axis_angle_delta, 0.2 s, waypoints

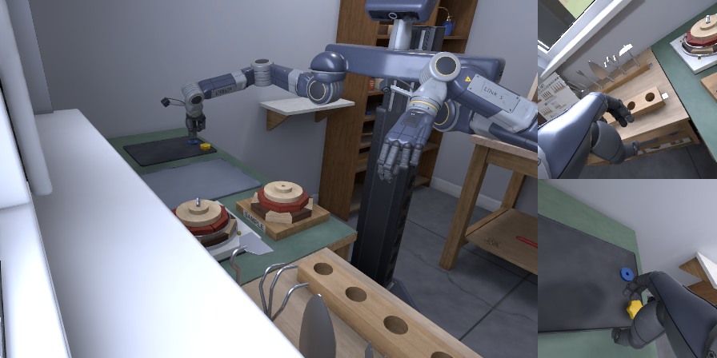R 298 -685 71, 0 1 -100, -62 -78 0, 56, tips 15 11 124, 24 82 125, 6 82 125, -10 40 66, -22 39 60. L 412 191 235, 0 0 -100, -100 0 0, 30, tips 15 -24 124, 24 -69 125, 7 -70 125, -10 -40 66, -22 -39 59. Base. Camera 1125 443 533, -69 -59 -42, -66 75 4

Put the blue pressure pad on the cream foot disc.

right position: -3.2 -4.4 -0.5; rotation: -0.04 0.00 -1.00 7.8; gripper: 5.5; thumb: 0.0 0.0 0.0; index: 0.0 0.1 0.0; middle: 0.0 0.0 0.0; ring: 0.0 0.0 0.0; little: 0.1 0.1 0.0
left position: 0.0 0.0 0.0; gripper: 3.0; thumb: 0.0 0.0 0.0; index: 0.0 0.0 0.0; ring: 0.0 0.0 0.0; little: 0.1 0.0 0.0
base: 0.0 0.0 0.0
